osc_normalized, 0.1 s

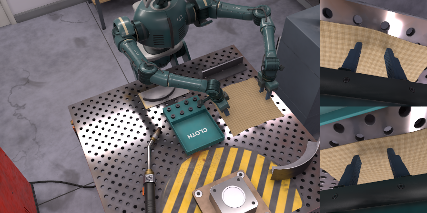R 543 94 880, 1 33 -94, -100 1 -1, 51. L 547 323 879, 0 -1 -100, 100 -1 0, 44. Base. Camera 1464 -525 2322, -59 19 -79, 40 92 -8

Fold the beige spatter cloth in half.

[-0.006, 0.000, -0.022, 0.000, 0.000, 0.000, 0.08, 0.001, -0.001, -0.024, 0.000, 0.000, 0.000, 0.20, 0.000, 0.000, 0.000]
